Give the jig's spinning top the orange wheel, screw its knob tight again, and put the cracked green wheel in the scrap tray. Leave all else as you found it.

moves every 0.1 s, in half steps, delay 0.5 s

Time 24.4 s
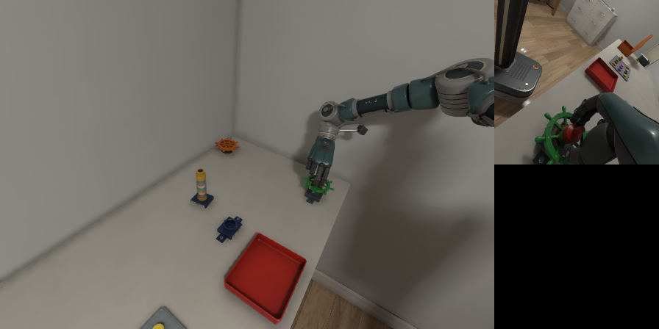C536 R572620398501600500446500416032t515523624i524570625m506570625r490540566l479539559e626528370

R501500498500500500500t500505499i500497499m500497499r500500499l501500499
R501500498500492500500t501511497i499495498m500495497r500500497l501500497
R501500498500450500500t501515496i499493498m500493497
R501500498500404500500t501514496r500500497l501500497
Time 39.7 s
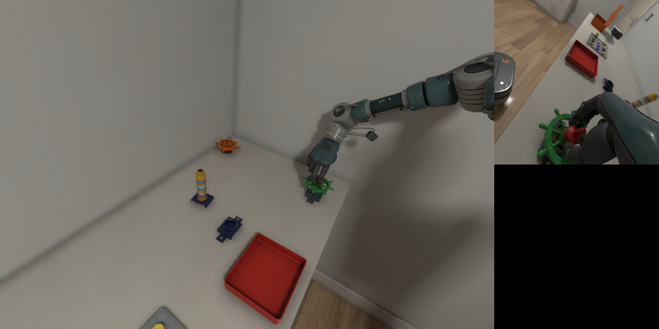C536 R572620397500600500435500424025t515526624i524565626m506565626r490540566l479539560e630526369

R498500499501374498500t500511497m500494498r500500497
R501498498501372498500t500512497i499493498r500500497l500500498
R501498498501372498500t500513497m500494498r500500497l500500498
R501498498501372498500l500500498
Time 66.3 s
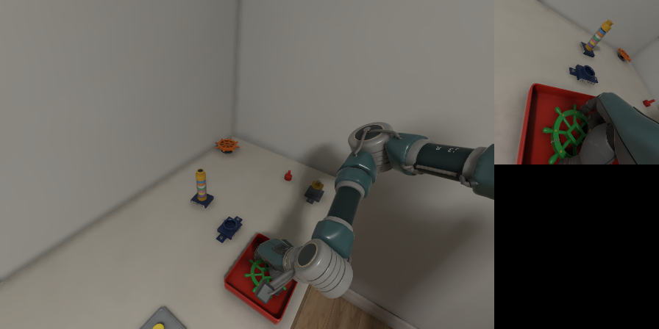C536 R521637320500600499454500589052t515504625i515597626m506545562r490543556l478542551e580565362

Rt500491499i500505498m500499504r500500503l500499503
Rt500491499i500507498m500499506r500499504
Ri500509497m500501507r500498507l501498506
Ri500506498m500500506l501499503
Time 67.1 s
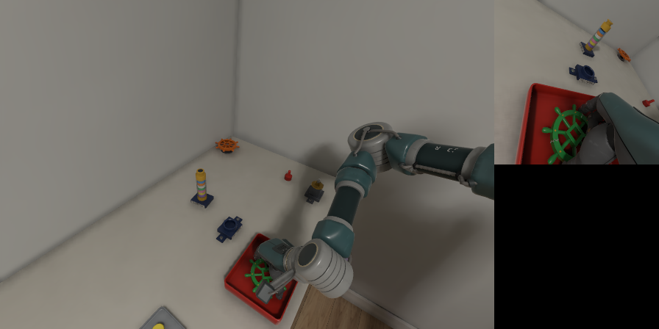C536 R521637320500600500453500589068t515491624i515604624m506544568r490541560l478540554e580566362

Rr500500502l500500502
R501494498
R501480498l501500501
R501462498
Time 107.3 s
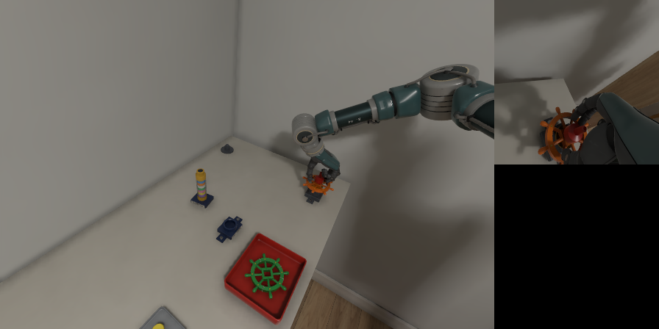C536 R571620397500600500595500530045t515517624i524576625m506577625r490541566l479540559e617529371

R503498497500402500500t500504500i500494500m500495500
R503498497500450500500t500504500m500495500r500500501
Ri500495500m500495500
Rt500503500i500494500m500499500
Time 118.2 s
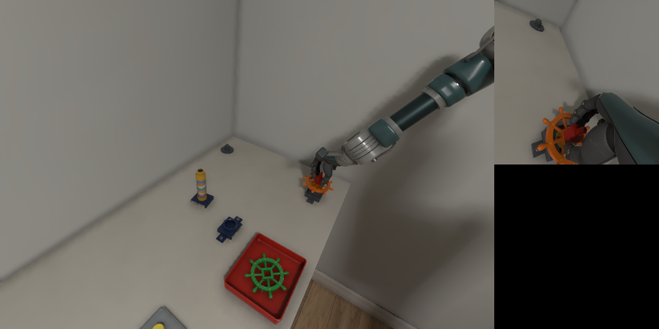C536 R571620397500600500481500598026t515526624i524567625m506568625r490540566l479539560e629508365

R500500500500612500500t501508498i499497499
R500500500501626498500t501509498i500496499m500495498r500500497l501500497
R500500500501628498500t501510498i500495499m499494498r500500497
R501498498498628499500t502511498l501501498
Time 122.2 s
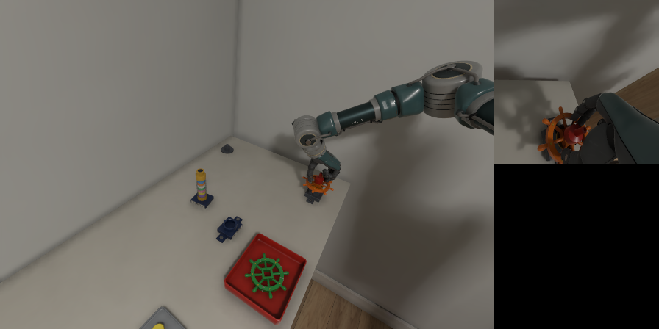C536 R571620398500600500591500540045t516517624i523577625m507577625r490541566l478539559e616529371

R501498496500400500500i500496500m500495500e529448479
R503498497500448500500t500503500i500496500m500496500
R500498500t500503500m500495500
Rt500503500i500496500m500501500
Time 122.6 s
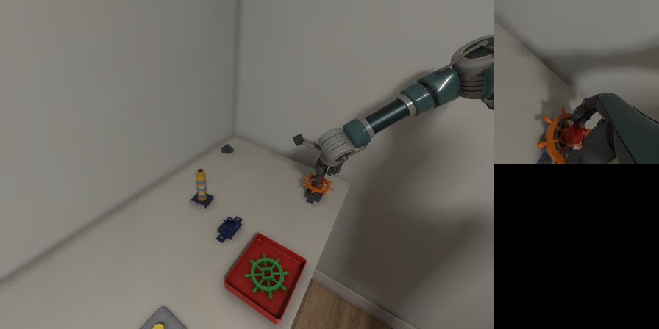C536 R571620397500600500515499599035t515522624i523572625m507571625r490540566l479539559e624515368

Rt500503500m500501500
Rt500504500i500497500
Rt500501500i500496500
R500500500500528500500t500505499i500498500m500497499r500500499
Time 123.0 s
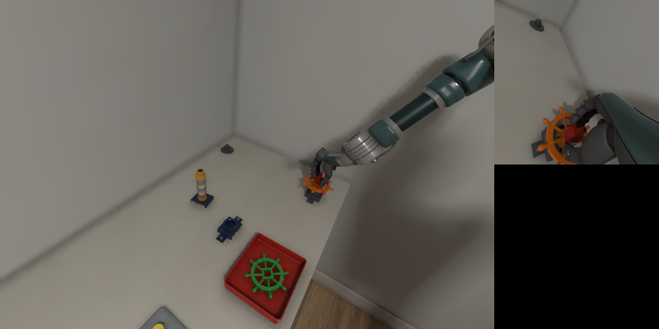C536 R571620397500600500480500598028t515525624i523569625m507568625r490540566l479539559e628508365

R500500500499576502500t501512497i499495499m499493498r500500497l500500498
R500500500499612502500t502519494i499492497m499490496
R500500500500624500500m500492497r500500497l500500497
R500500500499628497500t503519494i499491497m500491497r500500497
R501498498499628497500r500500497l501500498
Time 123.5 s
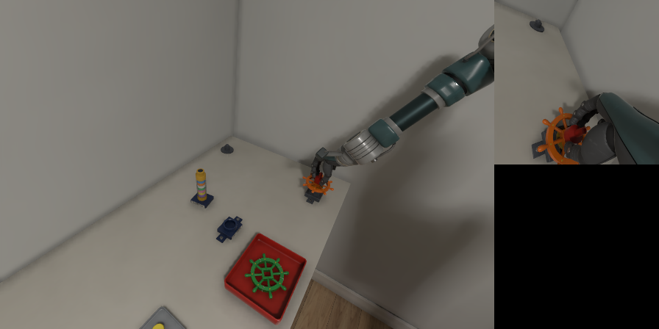C536 R571620397500600500482500598026t515527624i524566625m507569625r490540566l479539559e628509365

R503498499498628499500r500500497l501501498
R503500499500628500500t504518495r500500497l500501498
R501500496500628500500
R501500496500626500500r500501497l500500498
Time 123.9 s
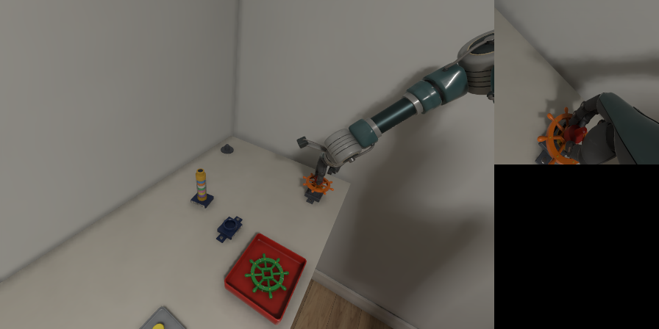C536 R571620398499600501555500584022t514529624i524565625m506567625r490540563l479540557e621522370

R501500496500624500500
R503500497500624500500i498490497l500501498
R501500496499626502500
R501500496499626502500t502518494r499501499l500501499
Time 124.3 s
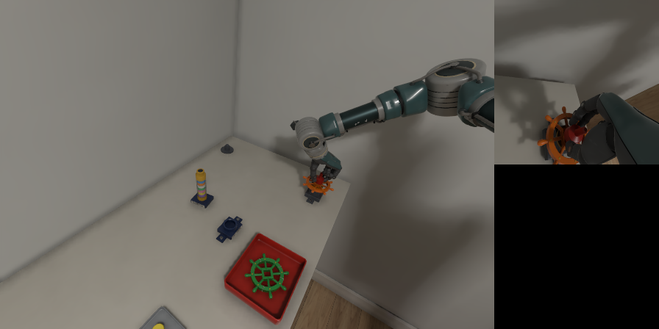C536 R571620398500600500600500508022t515529624i524565625m506567625r490540560l479541554e613534371

R502500494499626502500
R500500494499626502500
R500500496499626502500t501519494r500502499e540450496
R498500495497626501500
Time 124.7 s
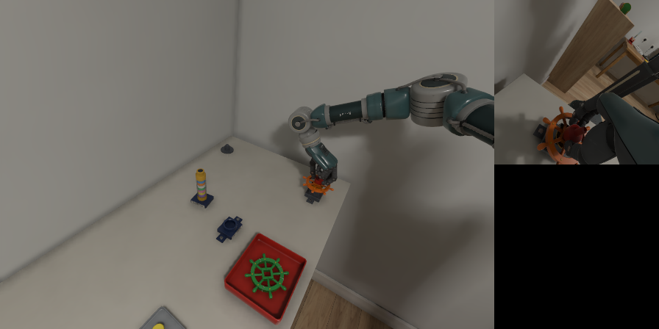C536 R571620398501600500560500420022t516529624i524565625m506566625r490541557l478541552e611537371

R500500496499600502500
R500500496500552500500
R497500497t501510498i499495499m500496499
R497500497499500502500t501500500i500501500m500499500
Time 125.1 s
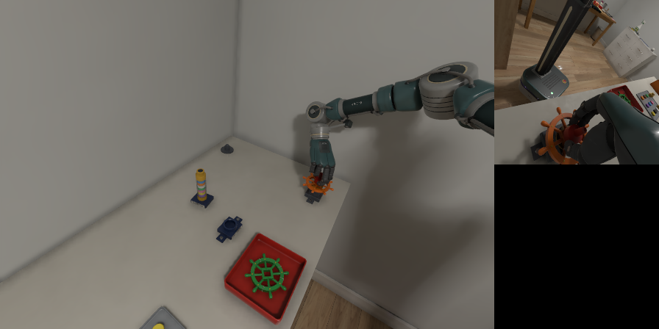C536 R572620398501600501486501401022t516529624i524565625m506566625r490542556l478542551e617528371

R497500497t501499500m500501500
Rt500499500i500502500m500502500
R497500497500472500500t500499500i500502500m500503500
R499498497500424500500t500498500i500503500m500503500
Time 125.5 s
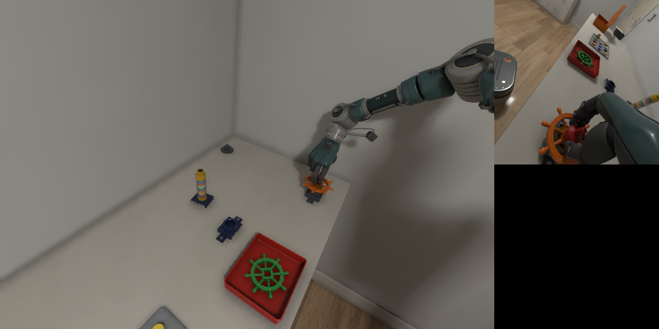C536 R572620398501600500435500424022t515529624i523565625m506566625r490543556l478542551e623520369

R499498497500388500500t500491499i500509500m500508500r500498504l500499501
R501500498500374500500m500508500r500499503l501497503
R501498498501372498500t499494500r500498507l501498505
R503498499503372499500i500503500r500500504l500499503
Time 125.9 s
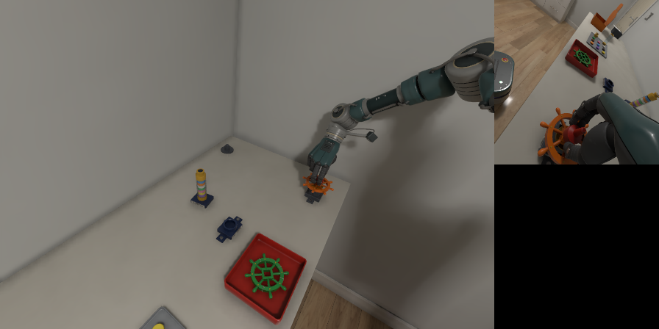C536 R572621398500600500436500423026t516525624i523567625m506567625r490543556l478542551e622522369

R503498499503372499500r500500504l500500502
R502496501500372500500r500500502l500500502
R500496500501372498500r500500502
R501498498503372499500r500500502
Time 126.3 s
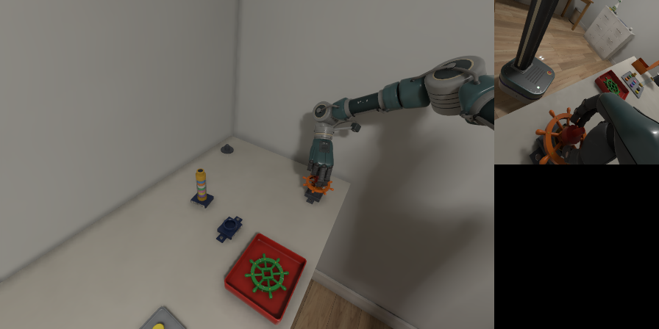C536 R571621397499600499507499400042t516518624i524575625m506575625r490542559l479540553e613534371

R501498498503372499500l500500502
R503496499500374500500r500499501
R501496498500374500500t500501500r500499501l501500502
R501498496502374501500t500507499i500498500m500498499r500499500l501500500e541444492
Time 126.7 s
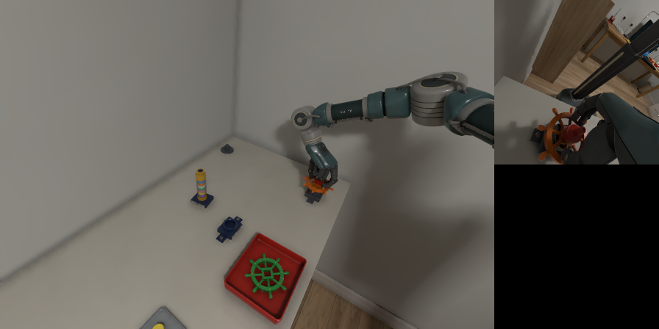C536 R571621398500600499582500443045t515517624i524577625m506577625r490541564l478539557e611537371

R501498496502374501500t500502500i500499500m500498500r500500501l501500500
R501498496500376500500t500503500i500496500m500496500
R503498497501376498500t500503501i500496501
R501498496502374501500m500496500
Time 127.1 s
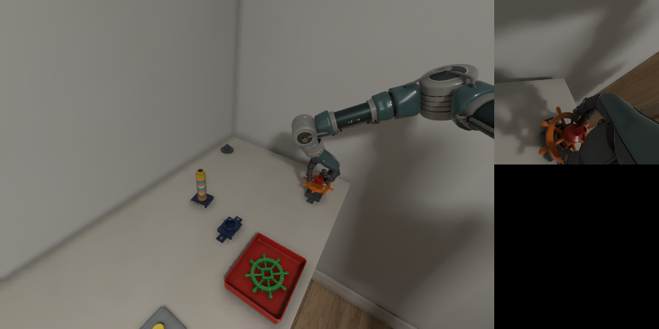C536 R571620398500600500595500530045t515517624i524577625m506577625r490541565l478539559e616529371

R501498496502400501500t500504500i500496500m500496500
R503498497500448500500t500505500i500494500m500496501
Rt500505500i500494500m500496501
Rt500504500i500495500m500501500
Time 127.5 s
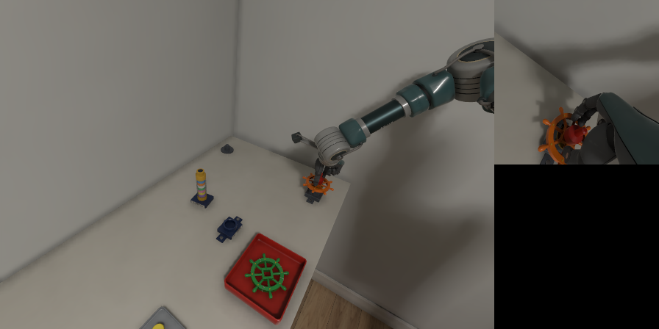C536 R571621397500600500537500593039t515520624i524574625m506574625r490540566l479539559e624515368

Rt500505500i500499500m500501500
Rt500504499i500497499m500497499r500500499
Rt501511497i499493498m500492498r500500497l500500498
R500498500499524502500t501509497i499494498m500494498
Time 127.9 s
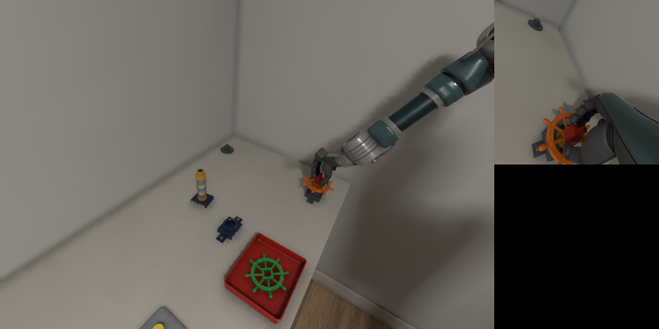C536 R571620397501600500480500598028t515526625i524569626m506570625r490541566l479539559e627507365

R500498500499568502500t501510498i499494499r500500497l501500497
R498500499500600500500t501512497i499494499m500495499r500500497e476562523
R498500499501612498500t502514496i499493498m500494498r500500497l501501498
R500500500501612498500t502516495i499492498m500493498r500500497l500500498
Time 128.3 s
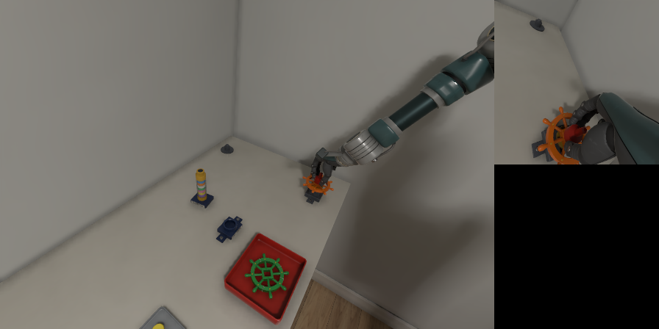C536 R571620397500600500481500598024t515528625i524566625m506568625r490541565l479539559e627507365

R503500499500614500500t503518494i499491497m500492497r500500497l500500498
R501498498500614500500t504519494i499490497m500491497l500500498
R501498498498614499500r500501497l500501498
R501500498498612499500i498490497l500501498
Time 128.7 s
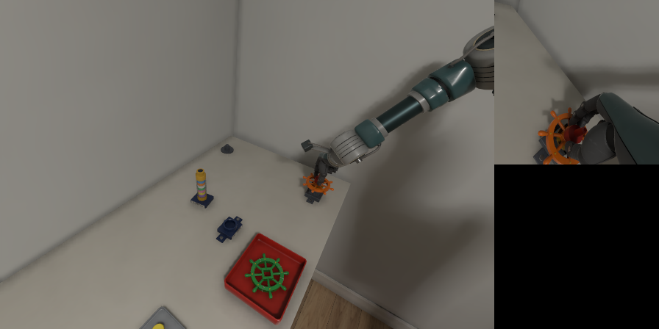C536 R571620398500600500548500588022t514529624i524565625m506567625r490540561l479540555e623517368

R501500498500612500500m499491497
R501500498500612500500r499501499l500501499
R501500496500612500500
R501500496500602500500
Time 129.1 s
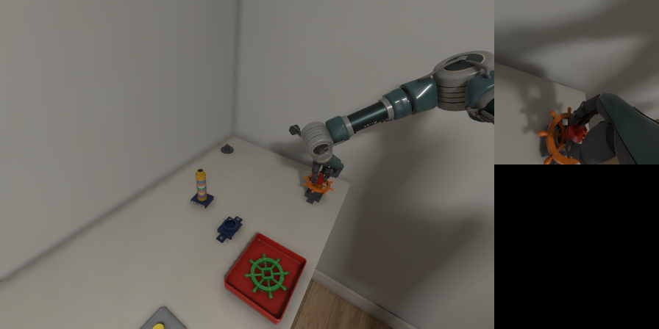C536 R571621398500600500593500536022t515529624i524565625m507567625r491540559l479540553e616530371

R501500496500582500500m500492497r500501499l500501499
R501498496499568502500
R501500496499564502500
R501500496500556500500
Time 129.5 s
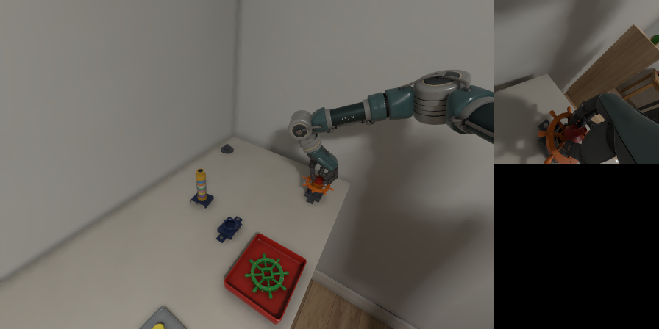C536 R571621398501600500591500458022t516529624i524566625m506566625r490542557l478541551e611537371

R501500496500544500500t500519494r500501500
R501500496500534500500
R500498496499530502500
R500500496499530502500
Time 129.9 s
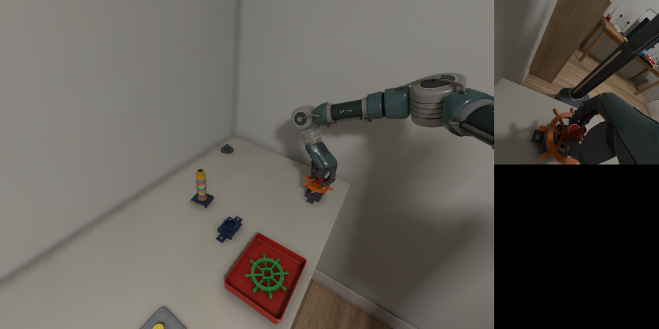C536 R571621398500600500556500417022t517529624i524566625m506566625r490542556l478542551e611537371

R500500496500530500500
R500500496500526500500t505518494
R498500495500518500500
R498498495499514502500
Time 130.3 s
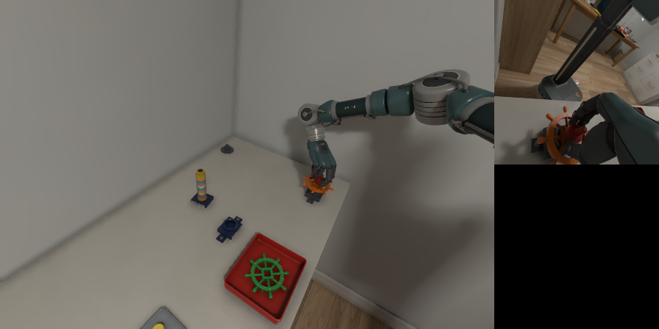C536 R572621398501600500531500405021t514530624i524565625m506566625r490543556l478542551e612536371

R498500495501510503500
R500500496502510501500t507519494
R500500496500510500500
R500500496500510500500
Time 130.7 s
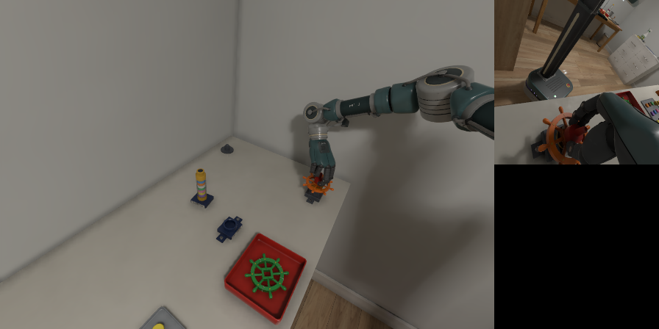C536 R572621398501600500514499401021t513529624i524565625m506567625r490543556l478542551e613534371

R498500495499510502500
R498500495500510500500
R500500496500510500500
R500500496500510500500
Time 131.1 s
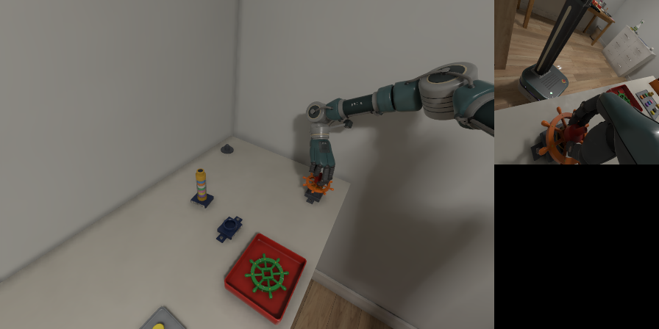C536 R572621398501600500506500400021t513529624i524565625m506567625r490543556l478542551e614533371

R500500496499510502500t508519494i498490497
R498500495499510502500
R498500495502510501500
R498500495502510501500
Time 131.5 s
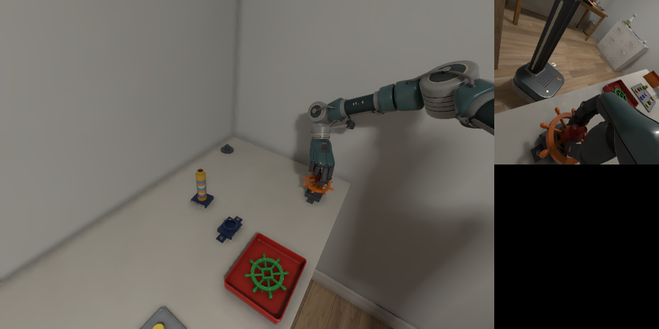C536 R572621398501600500498500400021t513529624i524565625m506567625r490543556l478542551e614532371

R500500496500510500500
R500500496500510500500t509519494
R497500497500508500500
R497498497499514502500
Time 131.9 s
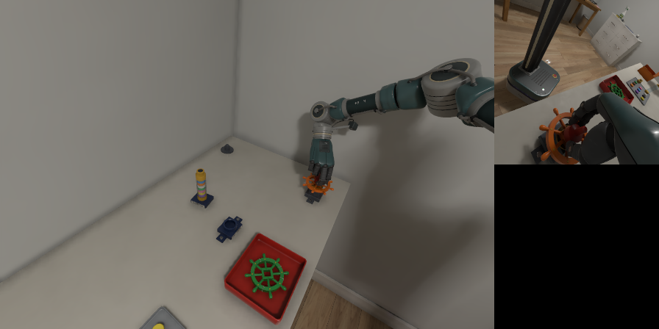C536 R572621398500600500491500400021t513529624i525565625m506567625r490543556l478542551e615530371

R497500497499522502500
R498500495502528501500e513494499
R498498495502530501500
R497498497500532500500
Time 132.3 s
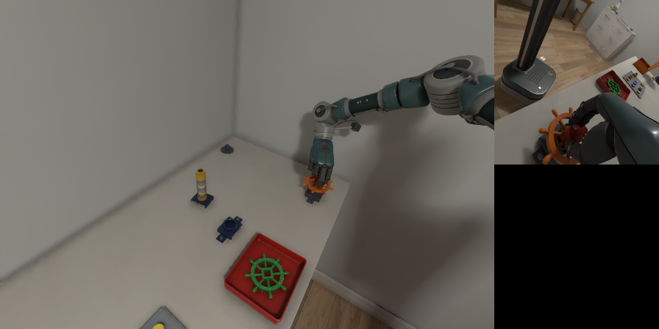C536 R572621398501600500484500401020t516530624i524563625m506566625r490543556l478542551e616529371

R497500497500532500500
R497500497501528503500t506518494i498493498m499490496
R495500496501520503500
R498500499501490498500
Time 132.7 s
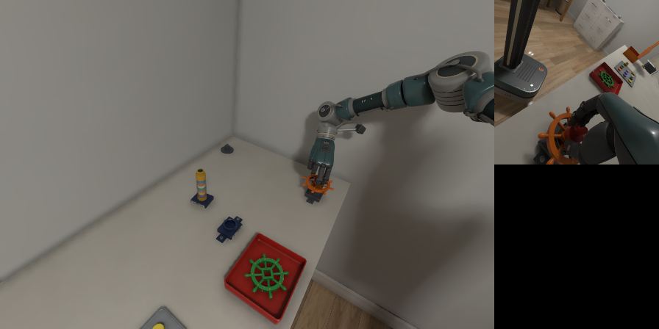C536 R572621398500600500467500406020t516530624i524563625m506567625r490543556l478542551e618527370

hold
R496500499
hold
hold
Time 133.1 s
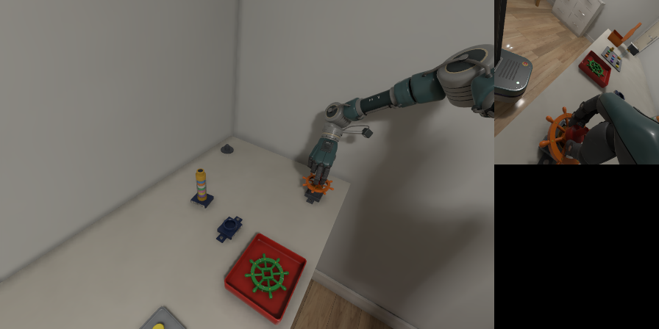C536 R572621397500600500450500414020t513530624i524561624m506568625r490543556l478542551e620523370

R501498498500500500500
Rt509519494i498494498
hold
hold
R501498498500500500500
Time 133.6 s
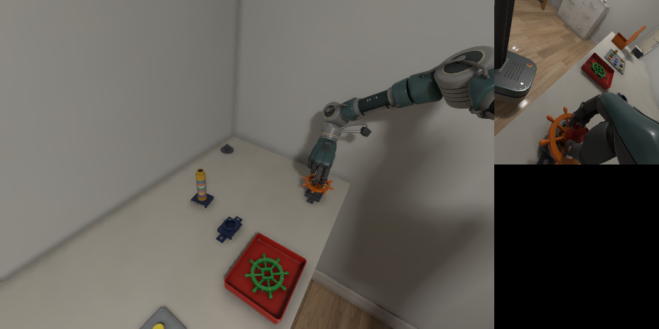C536 R572621398502600499456500410020t514530624i524562625m506567625r490543556l478542551e619525370

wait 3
R499500497502500501500t506513497i499496499m500492498
R497500497t502504499i500499499m500498499
Rt500499500i500501500m500501500
R499498497t500499500i500502500m500501500
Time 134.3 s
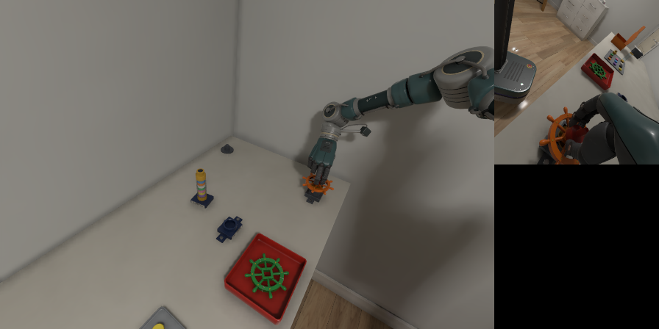C536 R573621398502600499456500410019t515530624i524562625m506567625r490543556l478542551e619525370

R499488497t500499500i500502500m500502500
R501474498t500498500i500502500m500503500
R501456496t500493500i500507500m500506500r500499502l500499501
R502440494501500503500t500487500i499514500m500511500r500498503l500498504
R505430491t500486500i500515500m500512500r500497504l501497504
R507426486m500507500r500499506l501498505
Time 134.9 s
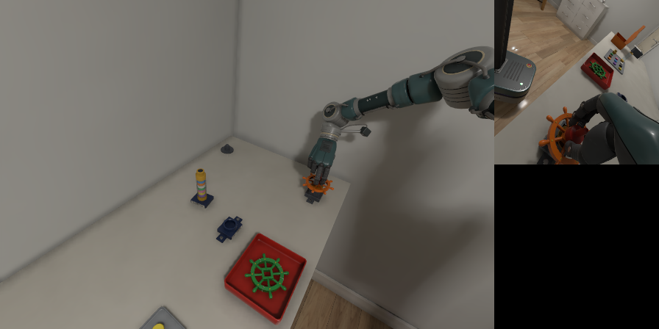C536 R572620398502600499456500410024t515528624i524564625m506569625r490543556l478542551e620524370

R508434478m500502500r500500504
R509446471499498502500r500500502
R509460469r500500502l500500502
R510470474
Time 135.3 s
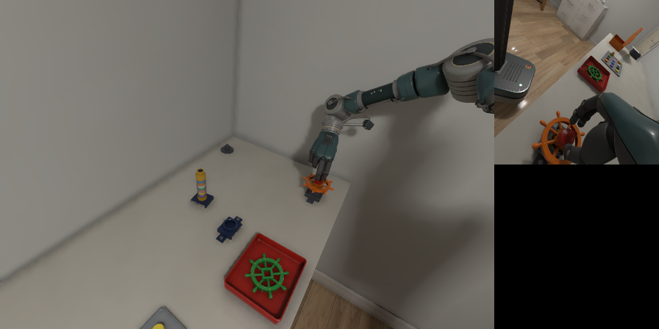C536 R572611397501600500456500410042t515519624i524575625m506578625r490542558l478540553e623517368

R506484483r500500502l500500502
Rr500500502
hold
hold
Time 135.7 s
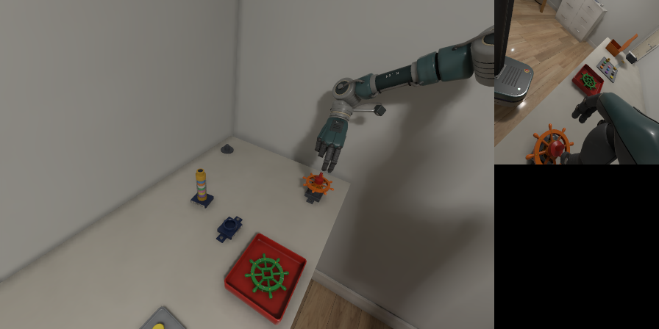C536 R574598393500600500457500410055t515512624i524581625m506582625r490541563l479539557e628508365

hold
hold
hold
hold
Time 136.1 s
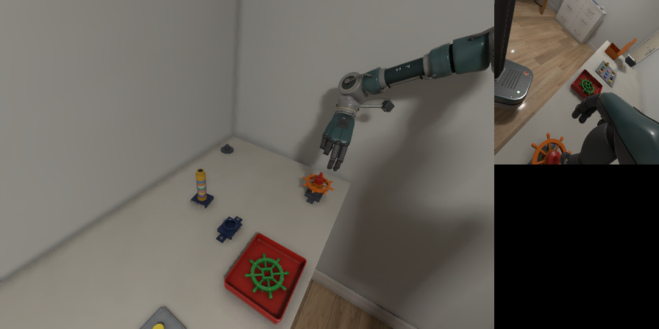C536 R575596390500600500457499410055t515512624i524581625m506582625r490541565l478539559e630506364

hold
hold
hold
hold
